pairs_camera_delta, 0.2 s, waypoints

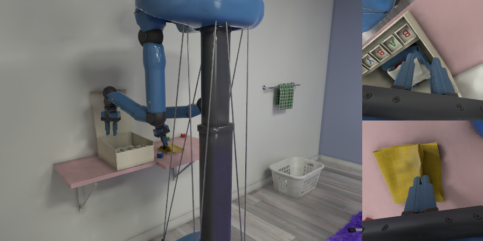R -104 155 1699, 24 90 36, -78 40 -48, 2. L -386 69 1426, -4 96 27, -99 -7 11, 30. Base. Camera 556, -1 -98 -21

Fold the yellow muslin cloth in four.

R: position x=-5 y=+12 z=-1 rotation rx=+0.7 ry=+0.0 rz=-0.1 grip=-2 | L: position x=+0 y=+0 z=+0
